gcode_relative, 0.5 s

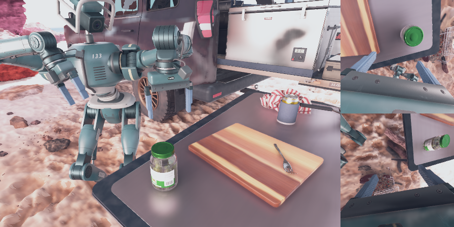R 443 103 229, 11 39 -91, 52 76 39, 110. L 526 434 216, 1 0 -100, 37 -93 0, 110. Camera 1089 481 464, -91 -8 -41, -7 100 -4

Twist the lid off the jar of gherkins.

T1 G91 G1 X32.3 Y55.0 Z-40.5 A26.7 B21.6 C-23.8 S110.0
T2 G91 G1 X59.3 Y-16.1 Z-20.6 A-0.1 B0.2 C0.0 S91.0
